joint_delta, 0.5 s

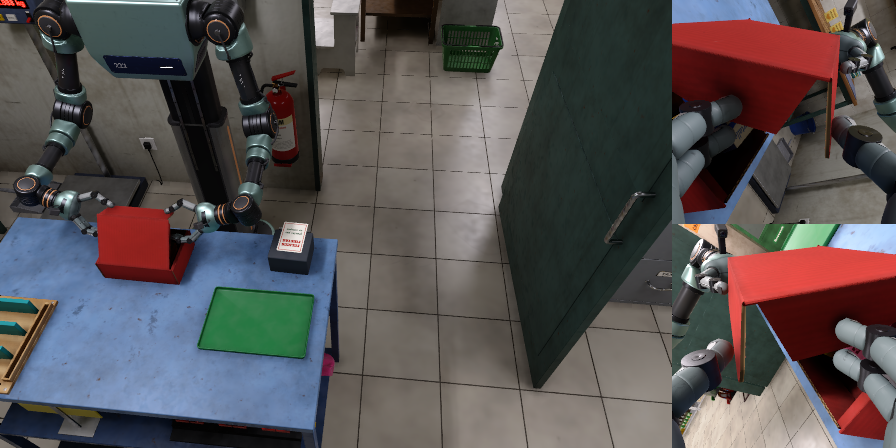R joints 0 15 86 89 -83 52, 441 -111 154, 12 95 -28, 55 -30 -78, 69, tips 0 -44 146, 12 42 146, -12 42 147. L joints 3 13 83 88 -86 53, 445 97 153, 7 -96 -26, -53 -26 81, 62, tips 0 40 145, 12 -36 146, -12 -42 147. Torso joints 881. Base. Camera 1319 689 1248, -64 -8 -77, -10 99 -2

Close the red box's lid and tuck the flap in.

R478494532421512408503t500499500i500503501m500501500 L480495529423510402504t500502500i500495500m500498500 B500500500
